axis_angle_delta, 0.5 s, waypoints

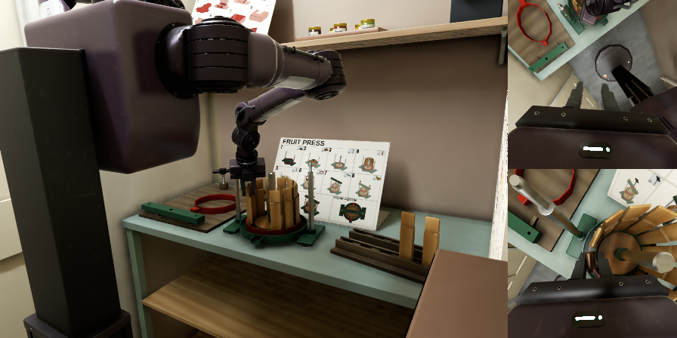R 525 56 148, 32 23 -92, 59 -80 0, 20. L 332 137 479, 0 0 -100, -63 -78 0, 34. Base. Camera -394 -600 495, 80 55 -23, 55 -83 -5

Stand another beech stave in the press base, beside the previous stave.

right position: -0.5 -3.3 5.4; rotation: -0.15 -0.09 0.98 0.5
left position: 0.0 0.1 0.0; rotation: 0.86 0.50 -0.12 0.1
base: 0.0 0.0 0.0
